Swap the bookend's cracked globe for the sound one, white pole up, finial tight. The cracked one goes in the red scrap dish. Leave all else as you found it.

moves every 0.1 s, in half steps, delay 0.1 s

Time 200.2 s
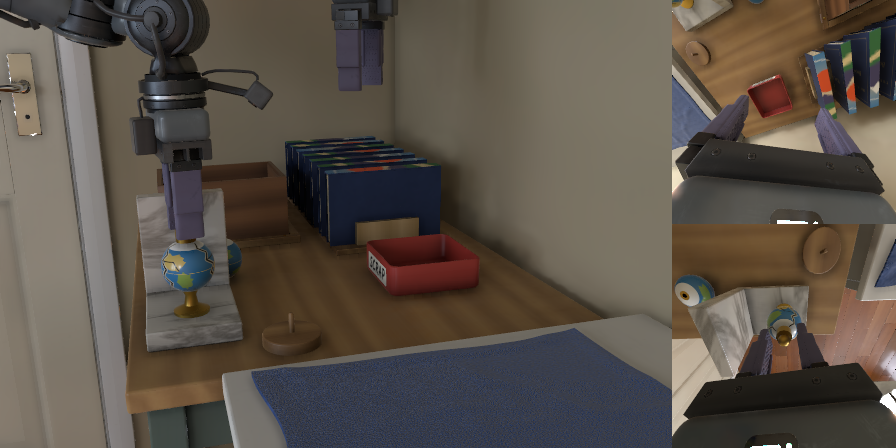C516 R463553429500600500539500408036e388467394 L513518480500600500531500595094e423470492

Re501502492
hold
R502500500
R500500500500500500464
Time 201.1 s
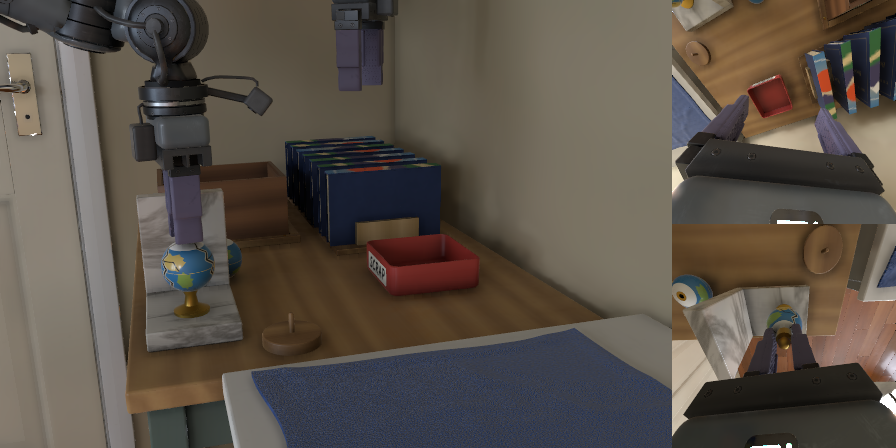C516 R463553429500600500539500408021e388468393 L513518480500600500531500595094e423470492

hold
hold
R500500500500454500500
R500500500500408500500
R500500500500394500500
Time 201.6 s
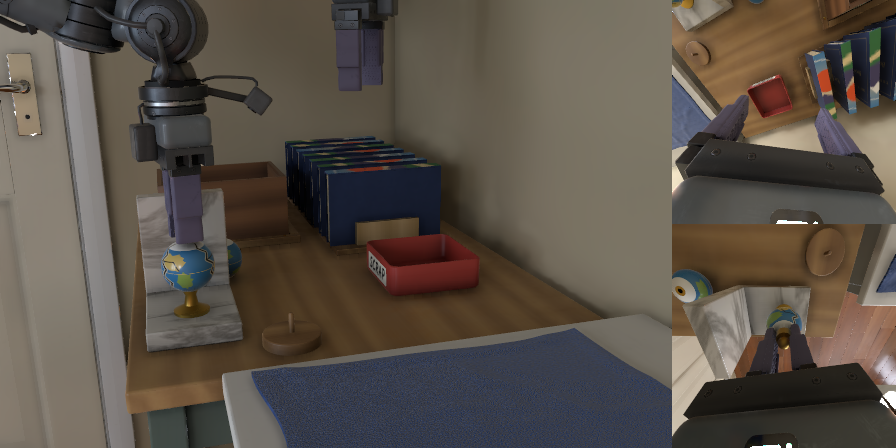C516 R463553429500600500552500415020e388468392 L513518480500600500531500595094e423470492

R500500500500392500500
R500500500500390500500e515504459
R502500500500390500500
R502500500500392500500
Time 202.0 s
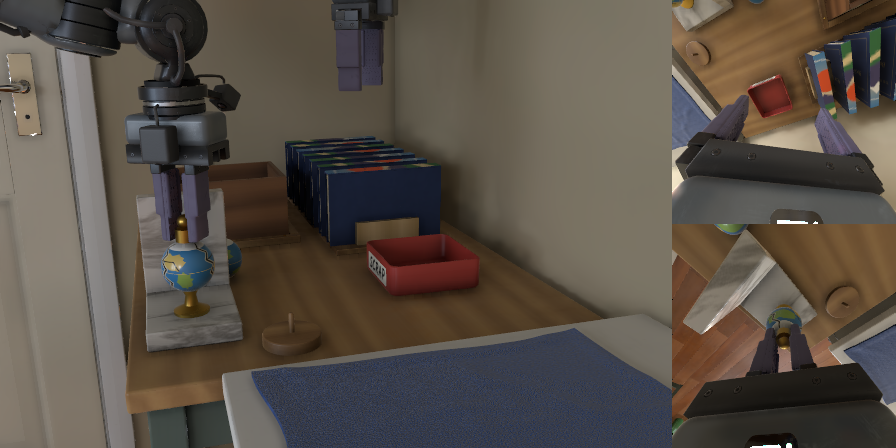C516 R463553429500600500598500481020e390469383 L513518480500600500531500595094e423470492

R502500500500392500500
R502500500500392500500
R502500500500392500500e536496473
R502500500500390500500
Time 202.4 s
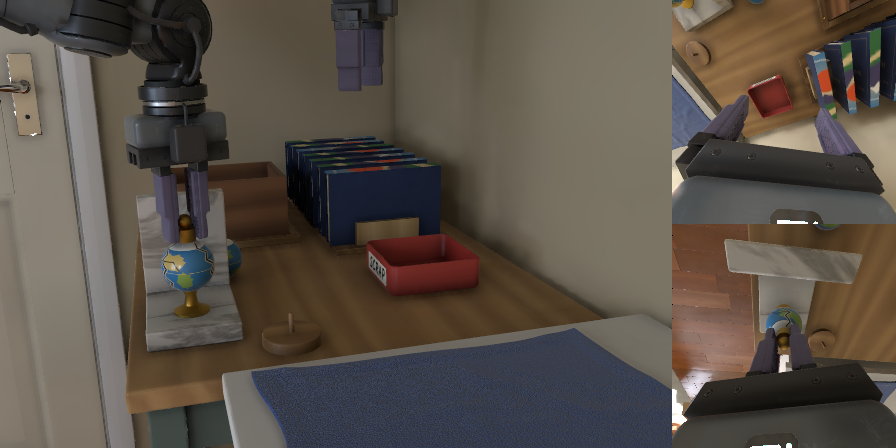C516 R463553429500600500574500567020e397469375 L513518480500600500531500595094e423470492

R502500500500390500500
R502500500500392498500
R504500500500392498500
R504500502500392500500e560482478
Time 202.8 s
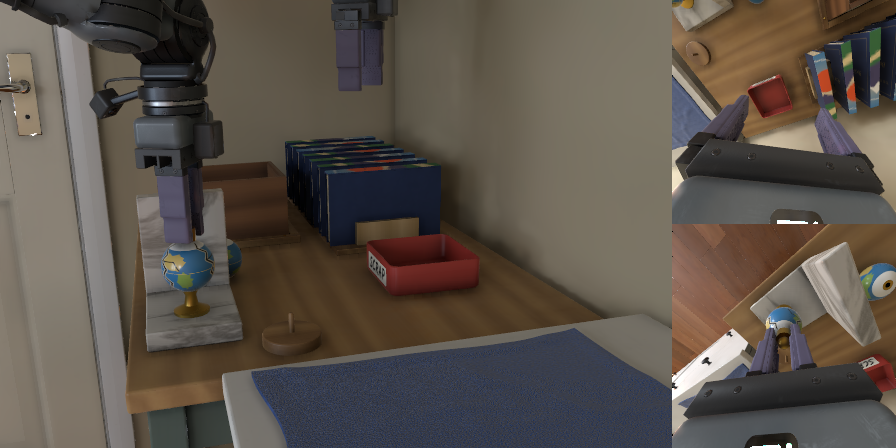C516 R462553429500600500510500600020e403467372 L513518480500600500531500595094e423470492

R504500502500392500500
R502500502500392500500
R502500502500392498500
R502500502500392498500
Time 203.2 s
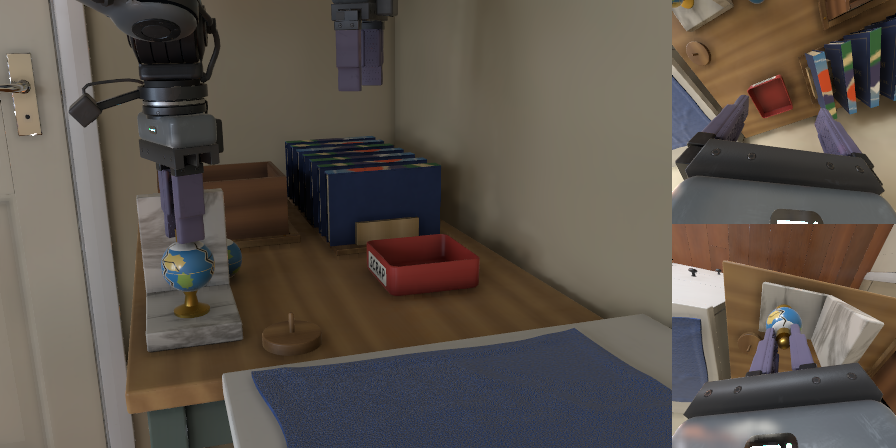C516 R462553428500600500426500567020e419462367 L513518480500600500531500595094e423470492

R502500502500392500500
R502500502500392500500
R502500502500392500500
R502500502500392500500
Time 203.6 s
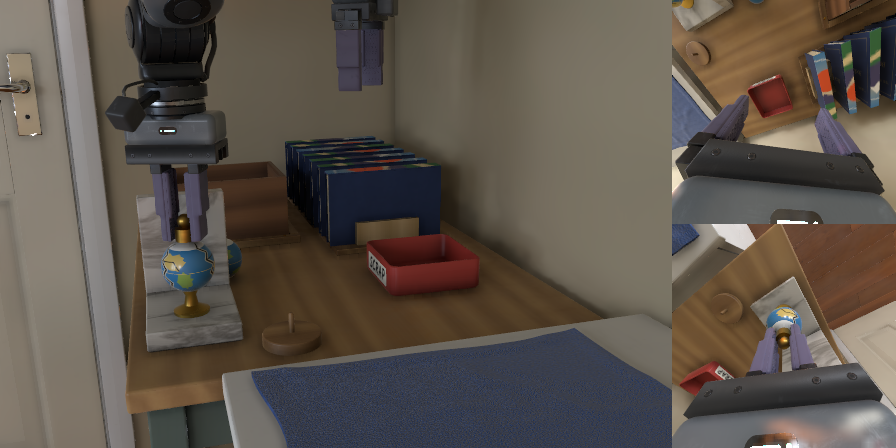C516 R463553428500600500400500501020e428457365 L513518480500600500531500595094e423470492

R502500502500392500500e552462504
R502500502500390500500
R502500502500392500500
R500500502500392500500
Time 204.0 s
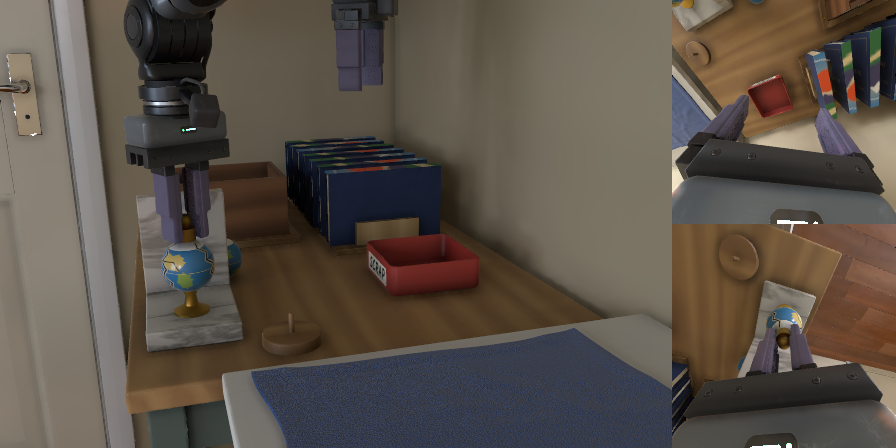C516 R463553428500600500441500419020e441447366 L513518480500600500531500595094e423470492

R500500502500392500500
R500500502500392500500
R500500502500392500500
R500500502500392500500
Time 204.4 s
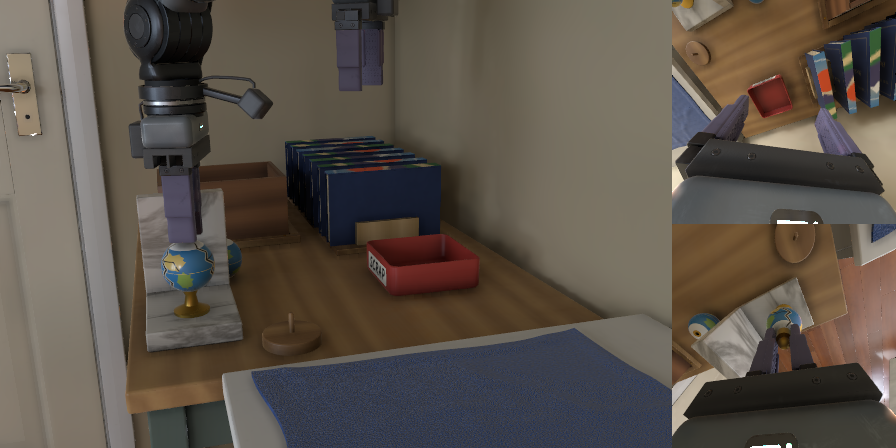C516 R463553429500600500520500402020e449439370 L513518480500600500531500595094e423470492

R500500500500402500511e519476513
R500500500500440500500
R500500500500480500500
hold
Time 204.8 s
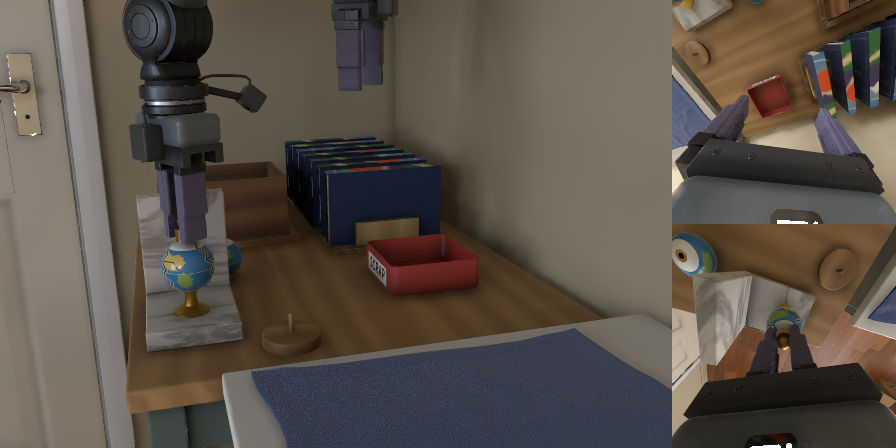C516 R463553429500600500571500429027e452436372 L513518480500600500531500595094e423470492

R502500500500508500500
R502500500500546500500
R500500500500588500500
R498500500500604500500
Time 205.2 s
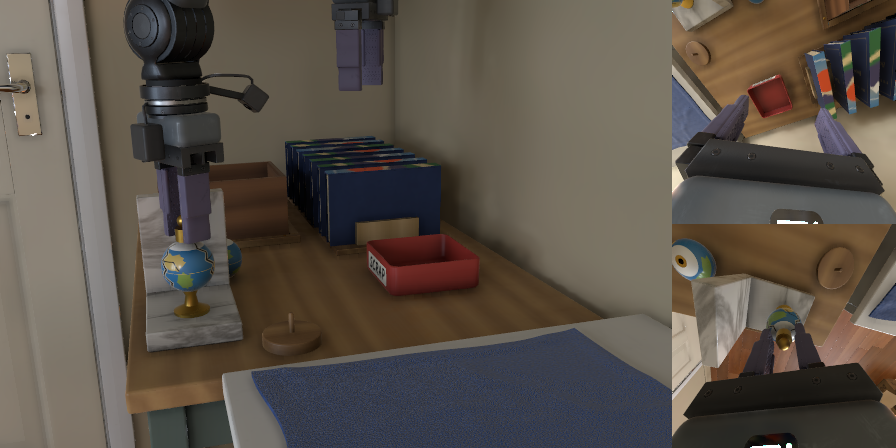C516 R463553429500600500559500419031e450437371 L513518480500600500531500595094e423469492

R500500498500608500500
R500500500500608500500
R500500500500606500500
R500502500500606500500
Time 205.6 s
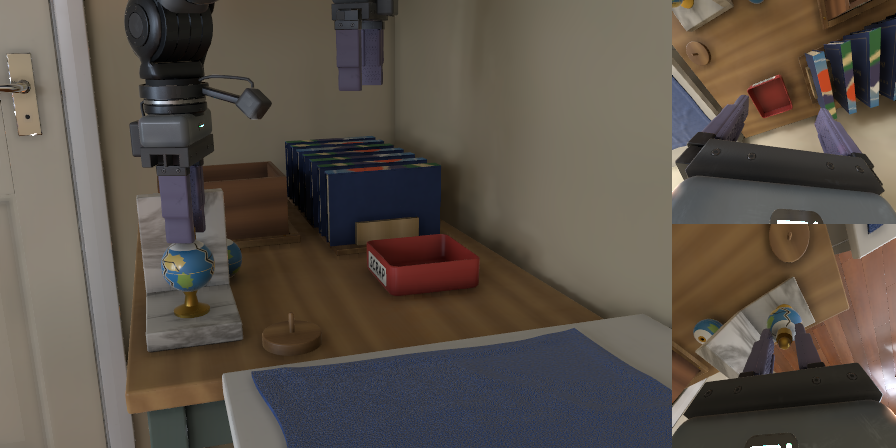C516 R463553429500600500471500404031e440447366 L513518480500600500531500595094e423469492

R500502500500608500500
R500500502500608500500
R500500500498606500500
R500500500498606500500
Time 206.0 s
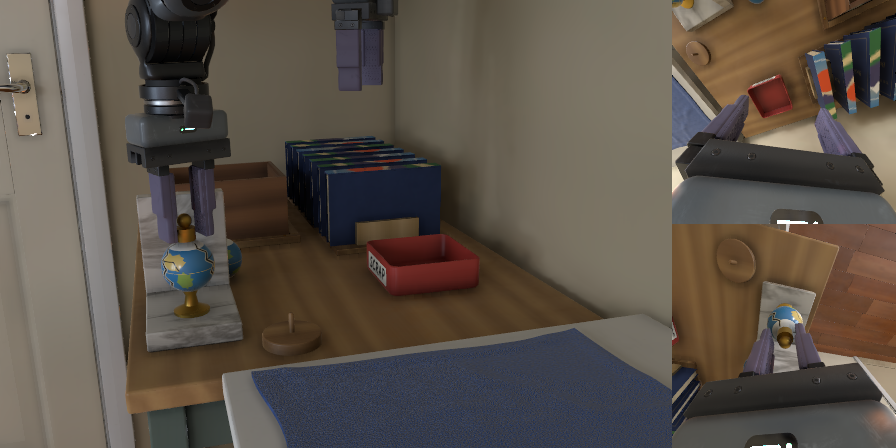C516 R463553429500600500409500457031e430455365 L513518480500600500531500595094e423469492

R500500500500606500500
R500500500500606500500
R500502500500606498500
R500502502500608498500
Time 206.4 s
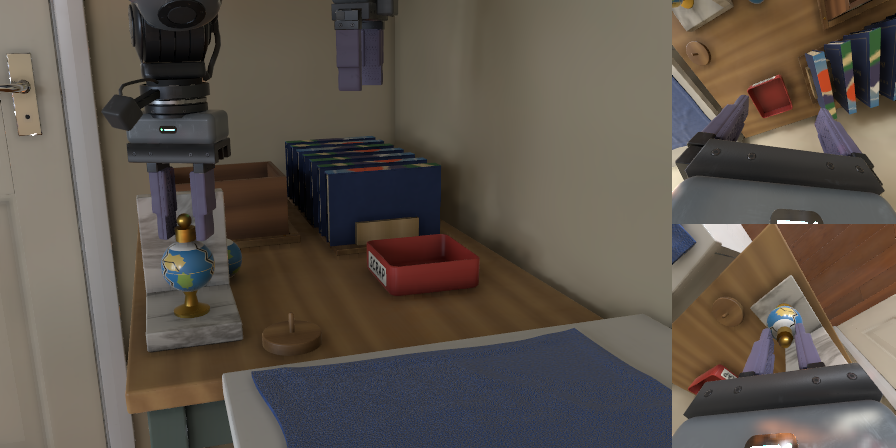C516 R463553429500600500407500538031e419462367 L513518480500600500531500595094e423469492

R498500500500608500500
R500498500500606500500
R500500500500606500500
R500500502500606500500e457512517
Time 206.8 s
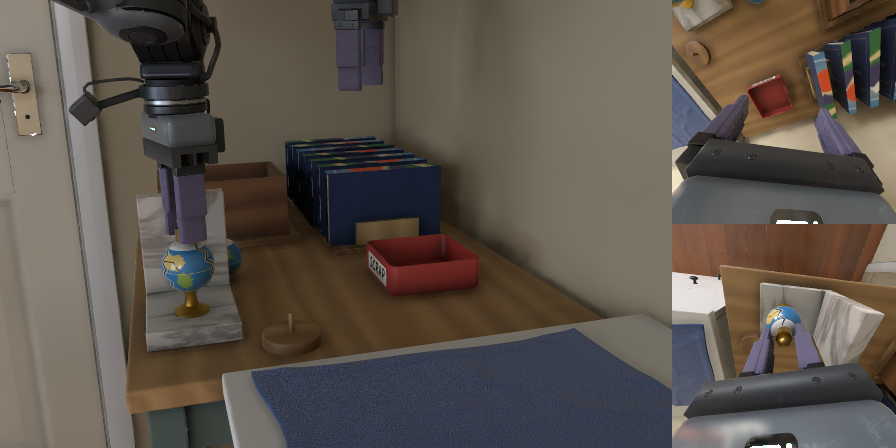C516 R463553429500600500457500590031e408466370 L513518480500600500531500595094e423469492

R500500502498606498500
R502500500498606498500
R500500500500606500500
R500500500500606500500
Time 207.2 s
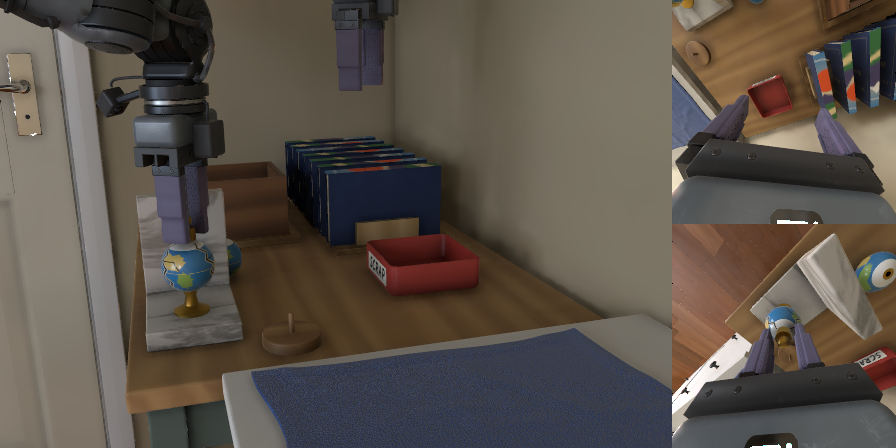C516 R463553428499600500547500588031e397469376 L513518480500600500531500595094e423469492

R500500502500606498500
R500500502498606498500
R500500502498606500500
R502500500500606498500e486500523
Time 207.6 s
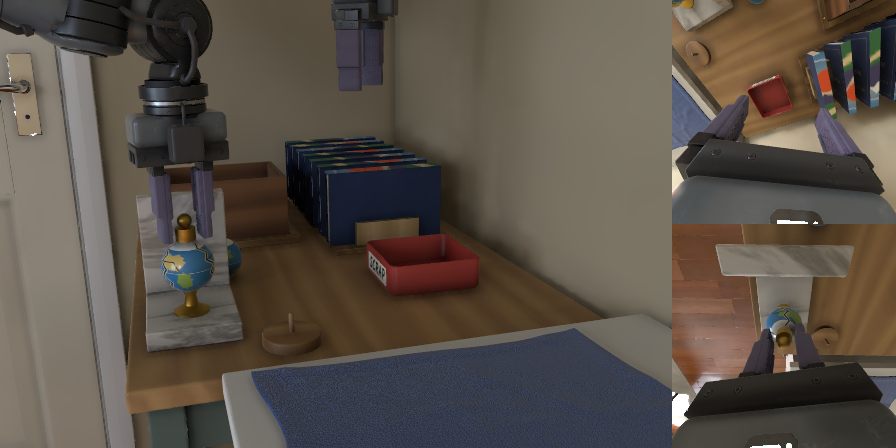C516 R463553429500600500594500534031e392469381 L513518480500600500531500595094e423469492

R500500500498606498500
R500500500498606500500
R500500502500606500500
R502500500500606500500e495494540
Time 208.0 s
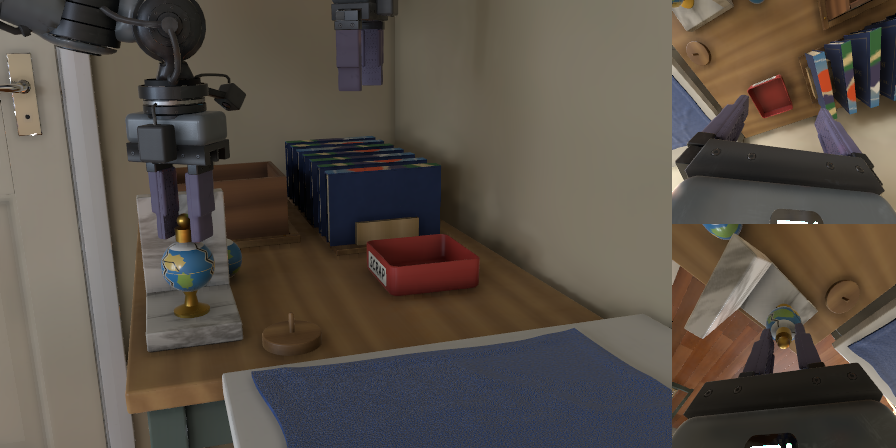C516 R463553429500600500583500444031e388468390 L513518480500600500531500595094e423469492

R500500500498598500500e498496526
R500500500498558500500
R500500500498518500500
hold
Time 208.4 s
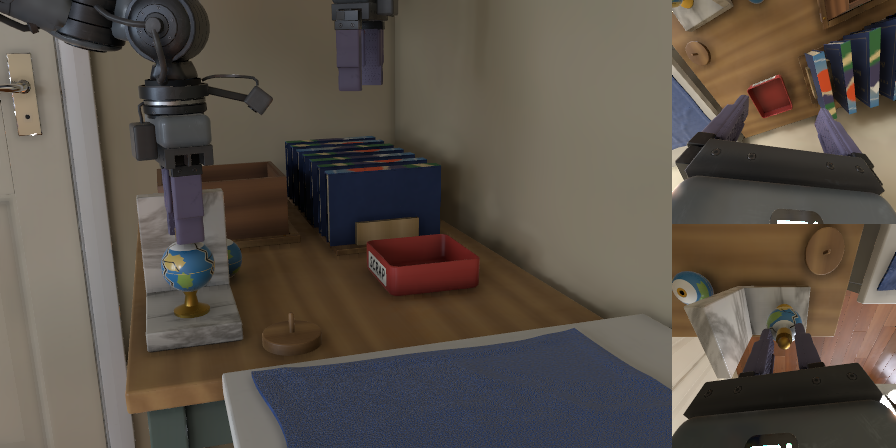C516 R463553429500600500540500408031e388468394 L513518480500600500531500595094e423470492

R502500500500500500468
R500500500
hold
hold
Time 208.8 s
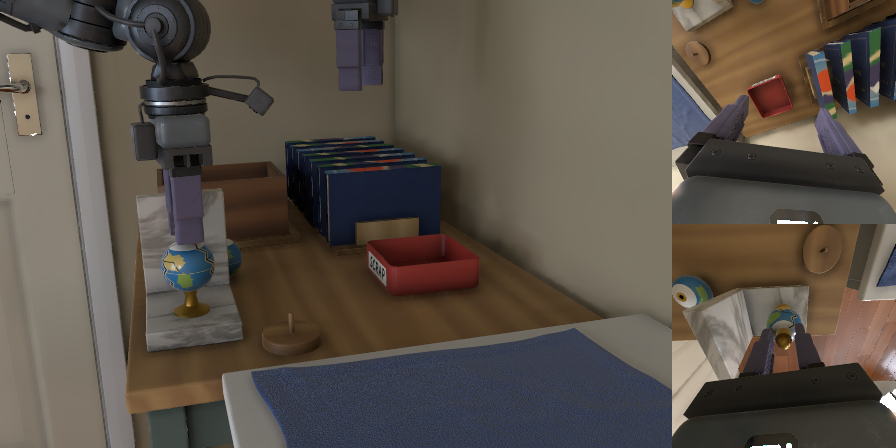C516 R463553429500600500539500408030e388467394 L513518480500600500531500595094e423470492

hold
hold
hold
hold
R500500500500452500500
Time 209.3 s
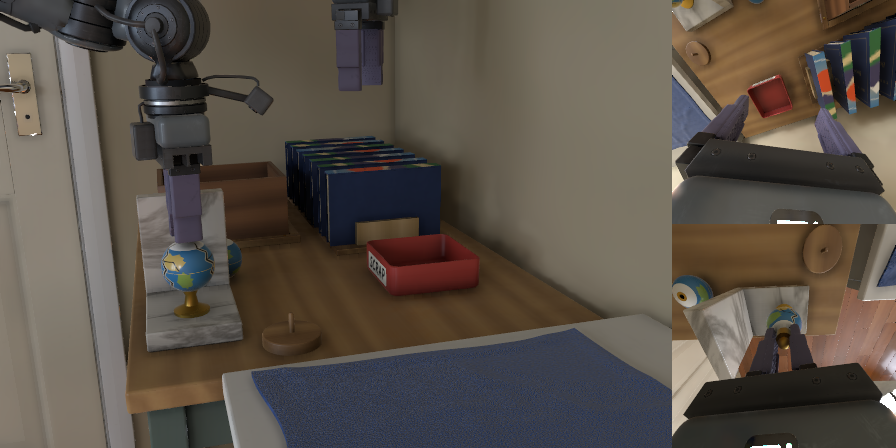C516 R463553429500600500539500408020e388467394 L513518480500600500531500595094e423470492

R500500500500406500500
R500500500500394500500e506508452
R500500500500392500500
R500500500500392500500
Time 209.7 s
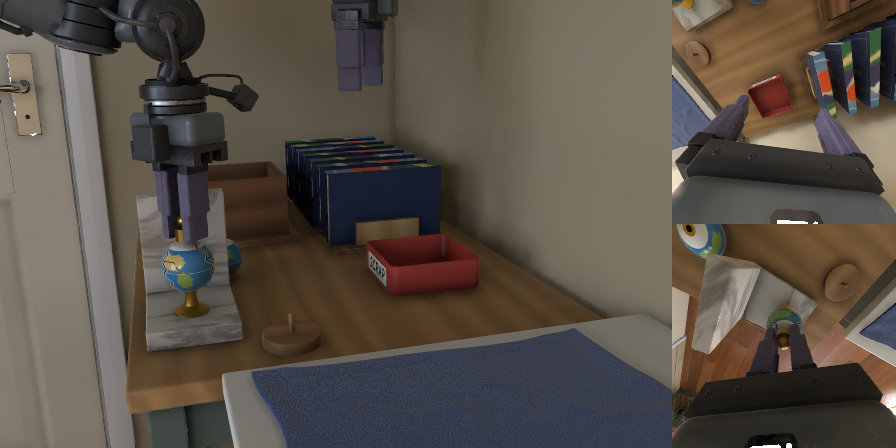C516 R463553429500600500592500461020e389469385 L513518480500600500531500595094e423470492

R502500500500392500500
R502500500502392500500
R502500500502392500500e525498468
R502500500500390500500
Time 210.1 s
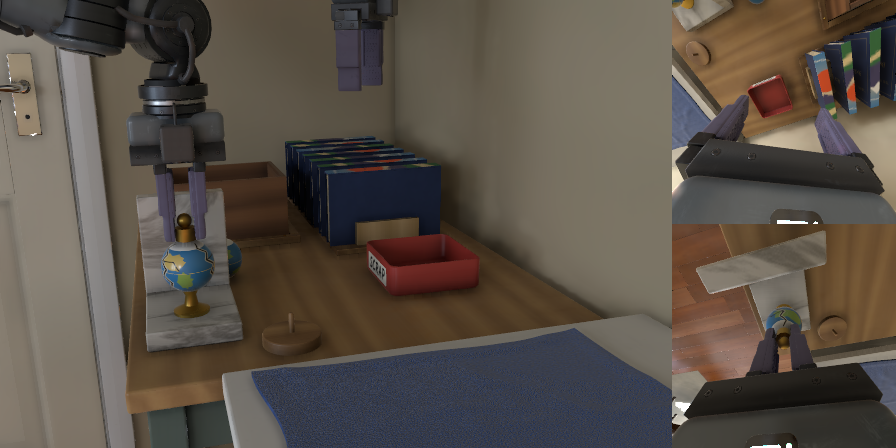C516 R463553429500600500591500542020e393469378 L513518480500600500531500595094e423470492

R502500500500392500500
R502500500500392500500
R502500500500392498500
R502500500500392498500
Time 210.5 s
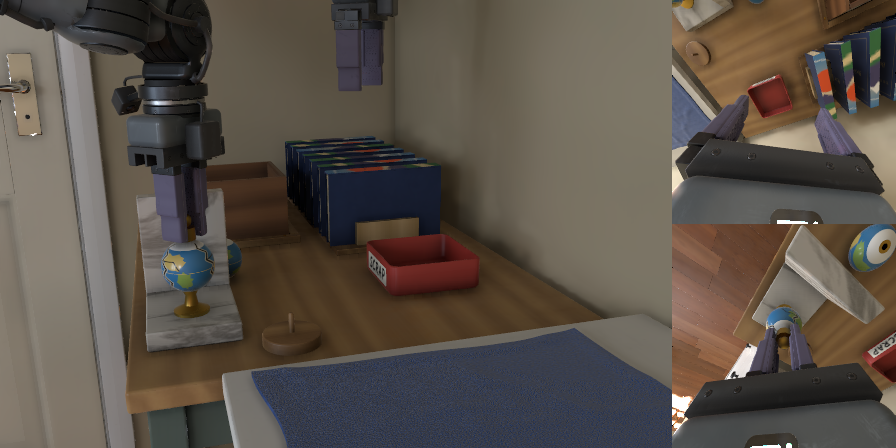C516 R462553429500600500540500592020e398468374 L513518480500600500531500595094e423470492

R502500500500392500500e554486478
R502500502500392500500
R502500502500392500500
R502500502500392500500
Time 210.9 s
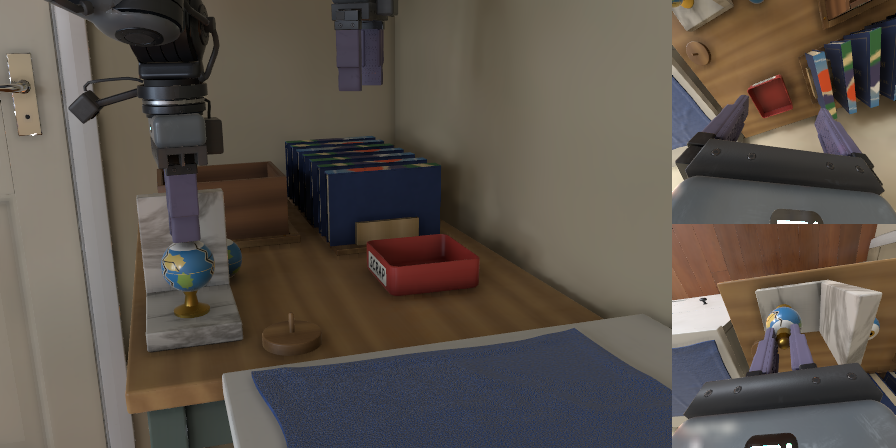C516 R462553428500600500450500587020e412465369 L513518480500600500531500595094e423470492

R502500502500392500500
R502500502502392500500
R502500502502392500500
R502500502500392500500e561466493
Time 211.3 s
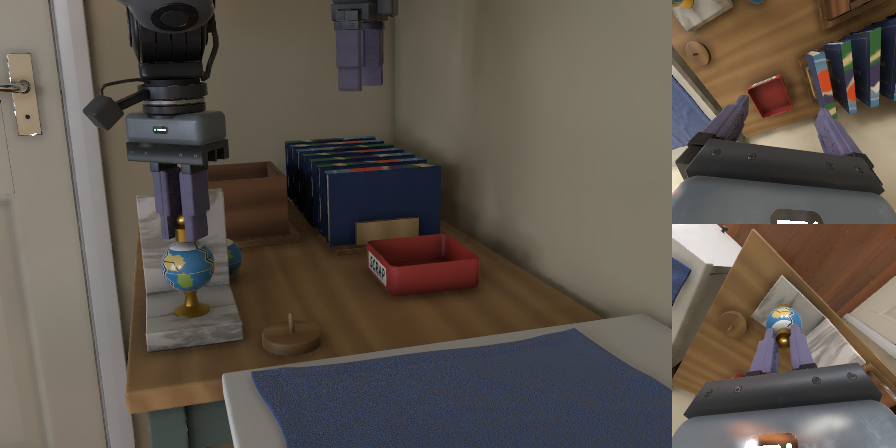C516 R463553428500600500402500521020e424459366 L513518480500600500531500595094e423470492

R502500502500392500500
R502500502500392500500
R502500502500392500500
R502500502500392500500
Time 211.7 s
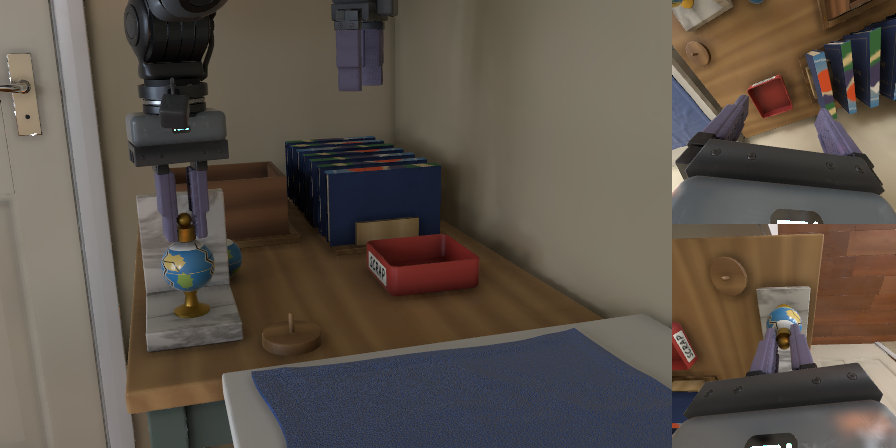C516 R463553428500600500413500450020e433453365 L513518480500600500531500595094e423470492

R502500502500392500500
R500500502500392500500
R500500502500392500500
R500500502500392500500
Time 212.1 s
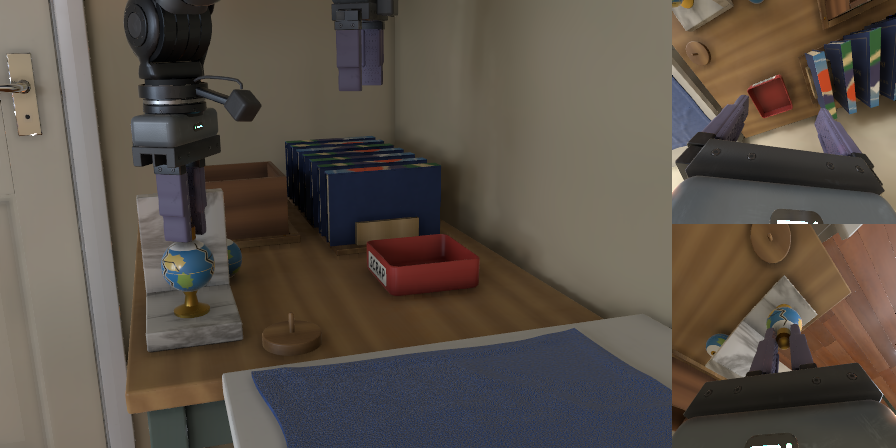C516 R463553428500600500479500402020e442446367 L513518480500600500531500595094e423470492

R500500502500394500500
R500500502500394500500
R500500500500400500511e523472516
R500500500500438500500
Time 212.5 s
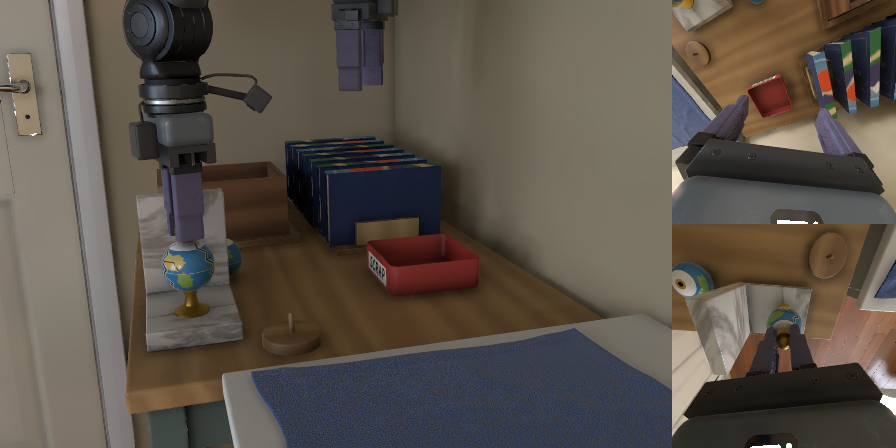C516 R463553429500600500557500418020e450438371 L513518480500600500531500595094e423470492

R500500500500480500500
hold
R502500500500508500500
R502500500500546500500
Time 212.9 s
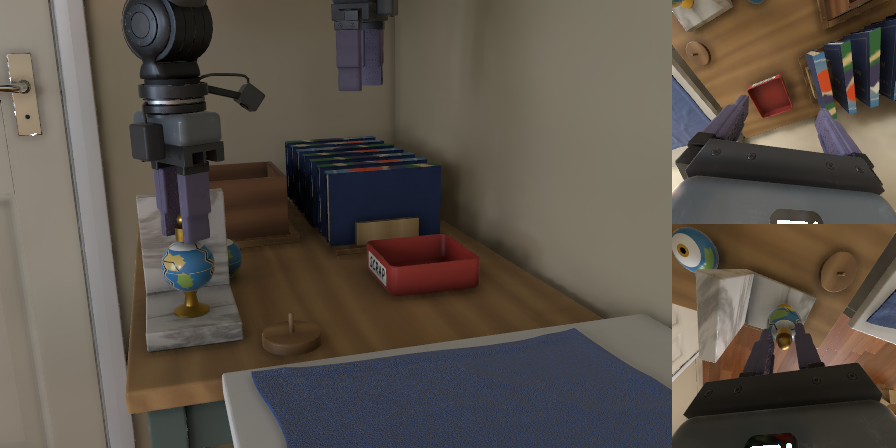C516 R463553429500600500571500429031e452436372 L513518480500600500531500595094e423470492

R500500500500588500500
R498500500500606500500
R500500500500608500500
R500500500500606500500
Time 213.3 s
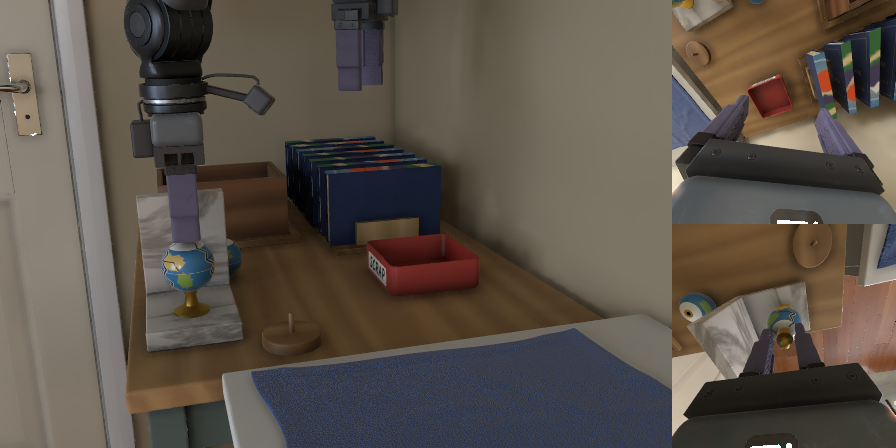C516 R463553429500600500502500400031e445444367 L513518480500600500531500595094e423470492

R500500500500608500500
R500502500500608500500
R500502500500606500500
R500500500500606500500
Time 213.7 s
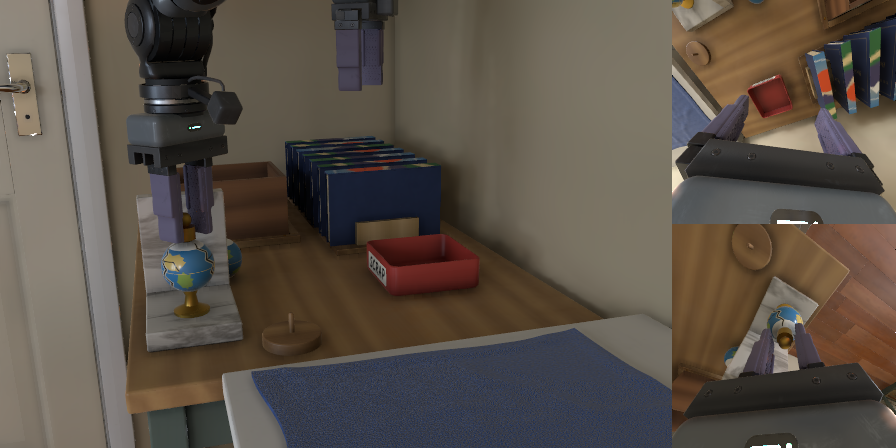C516 R463553429500600501427500431031e435451365 L513518480500600500531500595094e423470492

R500500498498608500500
R500500500498608500500
R500500502500606500500
R500500500500606500500
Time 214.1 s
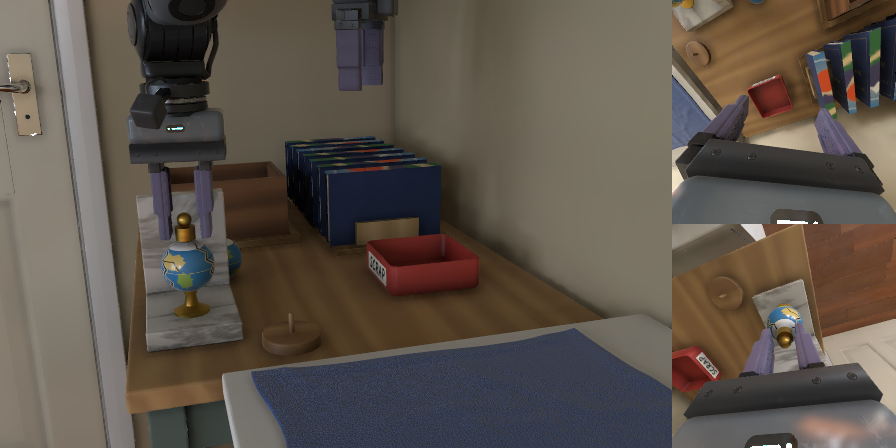C516 R463553429500600500400499508031e425459366 L513518480500600500531500595094e423470492

R500502500500606498500
R500502502500606498500
R498500500500606500500
R500498500500606500500
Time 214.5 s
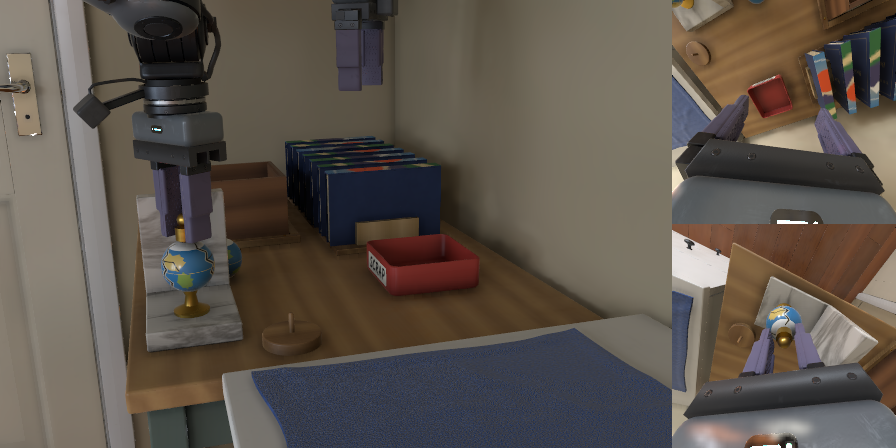C516 R463553429500600500439500579031e412465369 L513518480500600500531500595094e423470492

R500500500500606500500
R500500502500606500500
R500500500498606498500
R502500500498606498500
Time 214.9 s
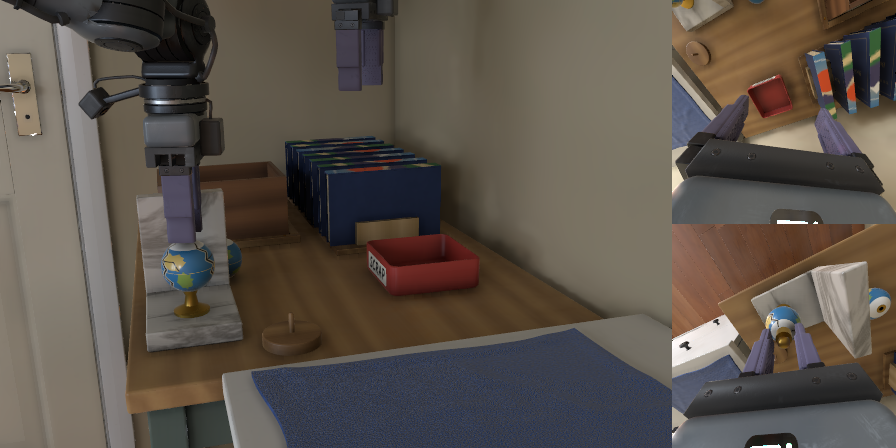C516 R463553429499600500507500600031e402468373 L513518480500600500531500595094e423470492

R502500502500606498500
R500500502500606498500
R500500502500606500500e479502518
R500500500500606500500
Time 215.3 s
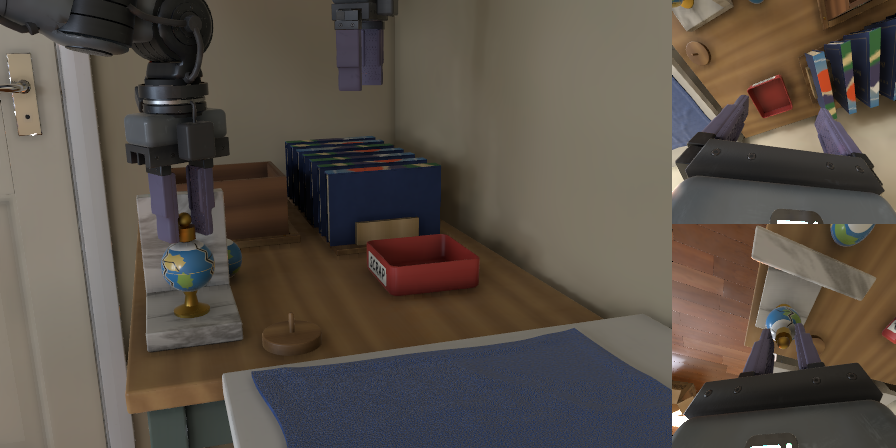C516 R462553429500600500579500562031e394469378 L513518480500600500531500595094e423470492

R502500500498606498500
R500500502498606500500
R500500500500606500500
R502498500500606498500
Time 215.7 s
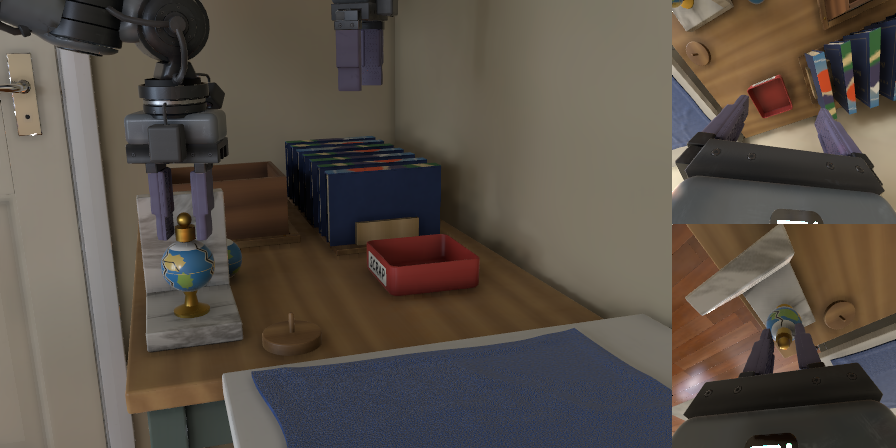C516 R463553429499600501599501483031e390469384 L513518480500600500531500595094e423470492

R500500500498606500500
R500500502498606500500e499494538
R502500502498598500500e500494524
R500500498498560500500
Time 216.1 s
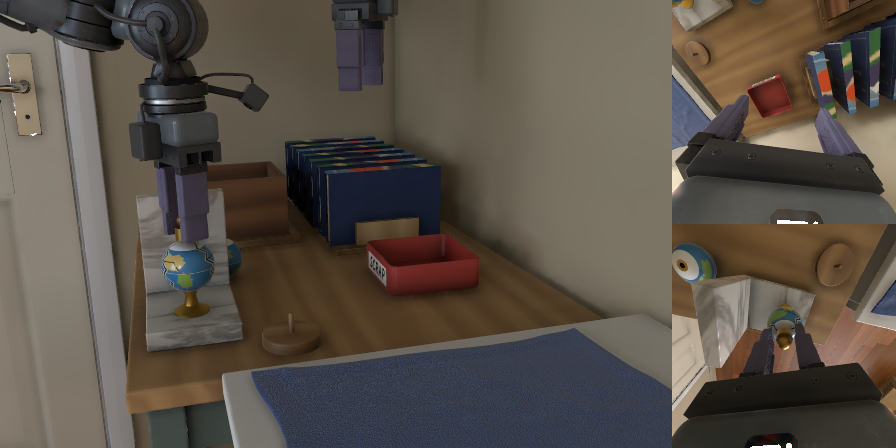C516 R463553429500600501555501416031e388468393 L513518480500600500531500595094e423470492

hold
R500500502500502500500
R500500502500500500469
hold
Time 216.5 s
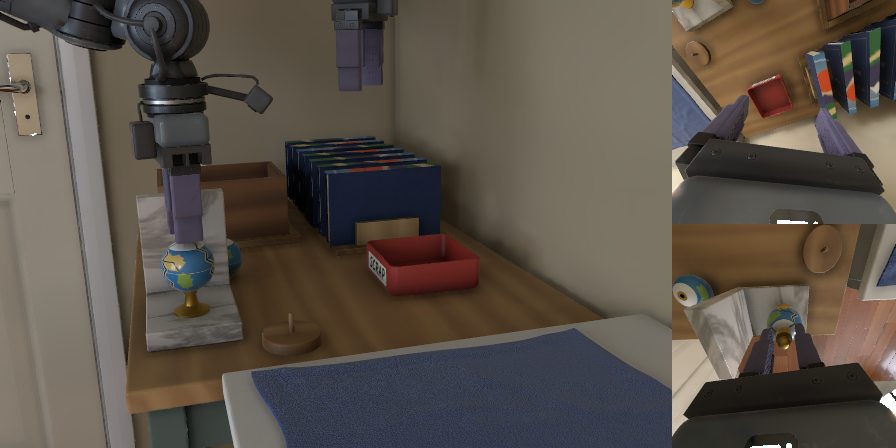C516 R463553429500600500539500408031e388467394 L513518480500600500531500595094e423469492

hold
hold
hold
hold
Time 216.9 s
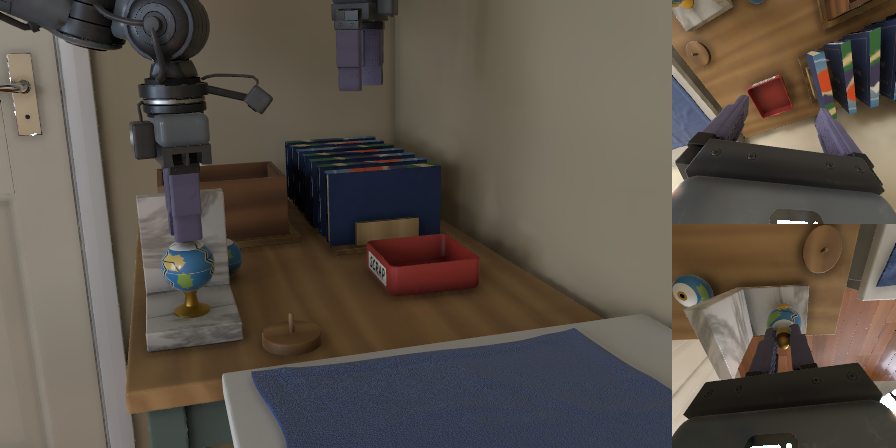C516 R463553429500600500539500408021e388467394 L513518480500600500531500595094e423469492

hold
hold
R502500500500454500500
R502500500500406500500
R502500500500392500500e506508452
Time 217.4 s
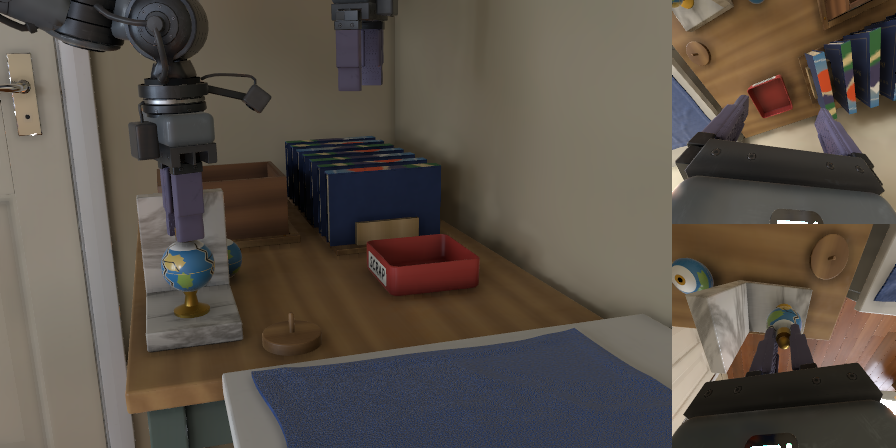C516 R463553429500600500568500427021e388468390 L513518480500600500531500595094e423469492

R502500500500392500500
R502500500500392500500
R502500500500392500500
R502500500500392500500
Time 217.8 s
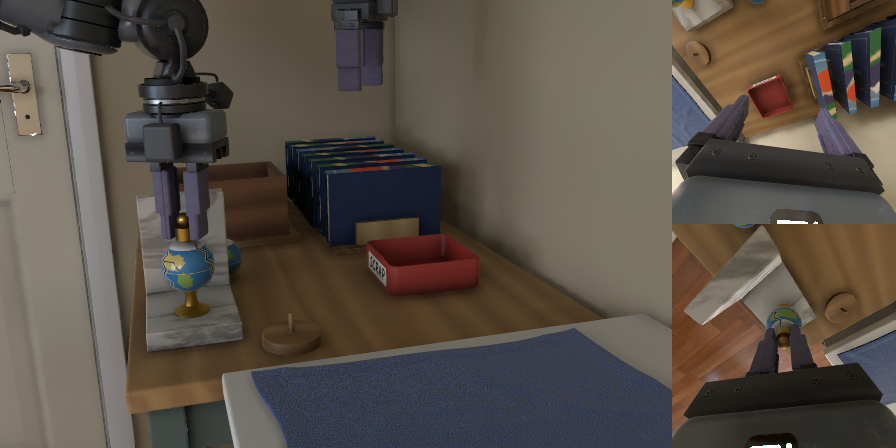C516 R463553429500600500600500501021e391469382 L513518480500600500531500595094e423470492

R502500500500392500500
R502500500500392500500e528498470
R502500500500390500500
R502500500500392500500
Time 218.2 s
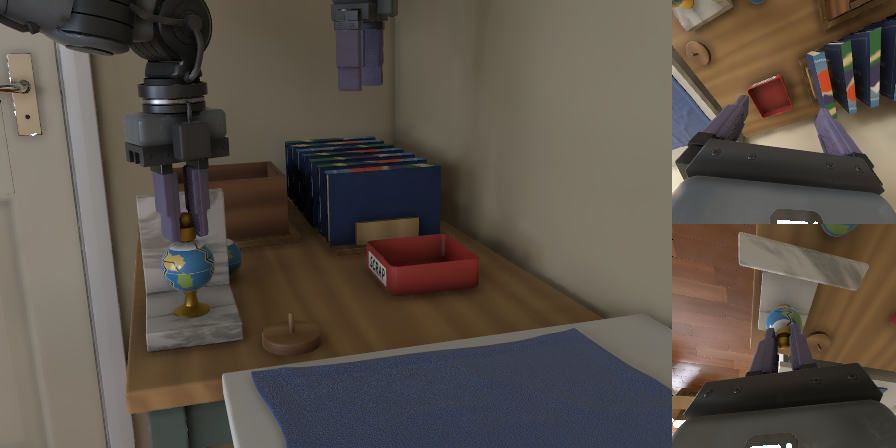C516 R463553429500600500566500575021e396469376 L513518480500600500531500595094e423470492

R502500500500392500500
R502500502500392500500e548490478
R502500502500392500500
R502500502500392500500
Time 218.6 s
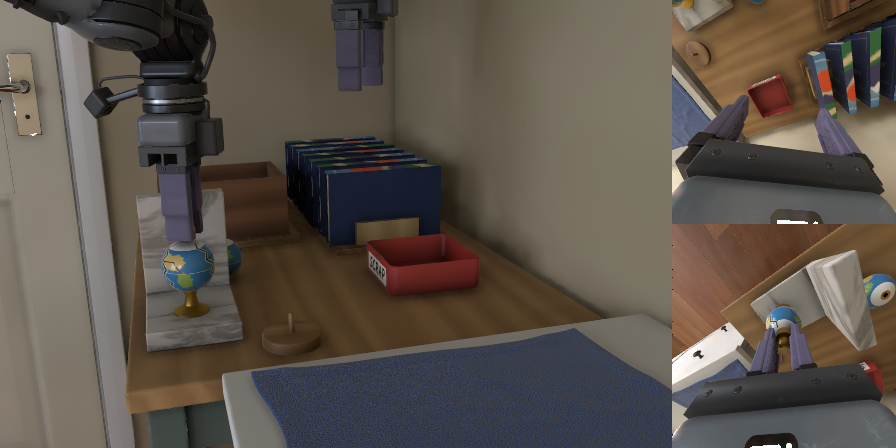C516 R463553428500600500489500599021e405467371 L513518480500600500531500595094e423470492

R502500502500392500500
R502500502500390500500
R502500502500392500500e565472483
R502500502500392500500
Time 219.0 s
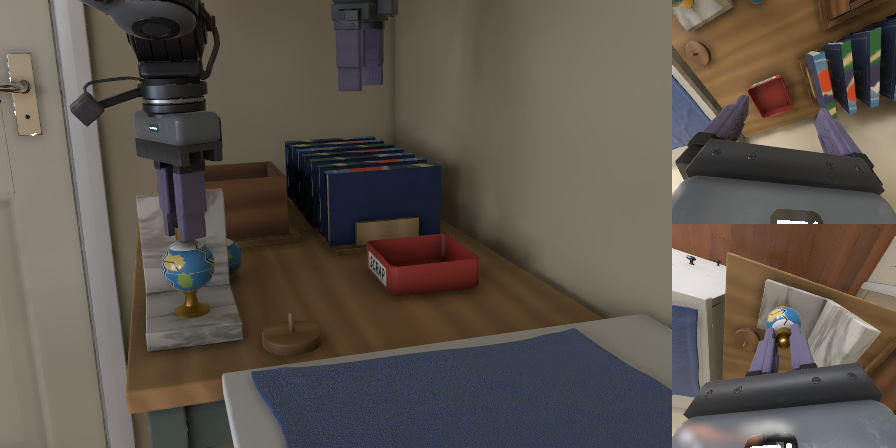C516 R463553428500600500425500567021e414464368 L513518480500600500531500595094e423470492

R502500502500392500500
R502500502500392500500
R502500502500392500500
R502500502500392500500
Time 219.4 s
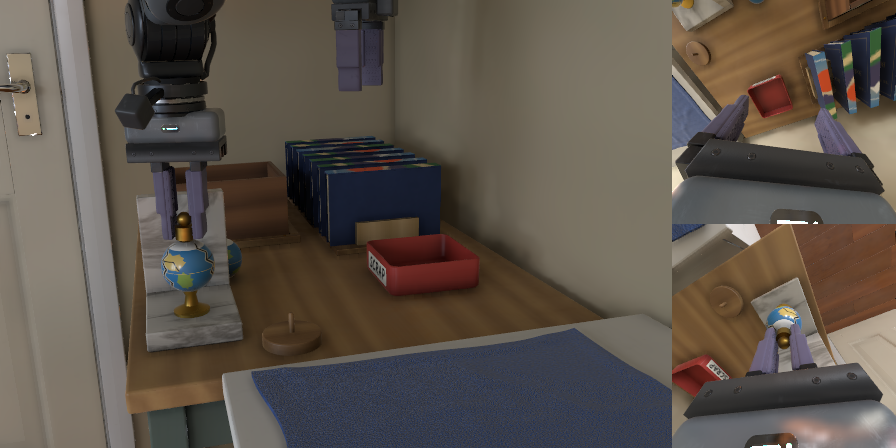C516 R463553428500600500401500490021e427457365 L513518480500600500531500595094e423470492

R502500502500392500500
R502500502500392500500
R502500502500392500500
R502500502500392500500
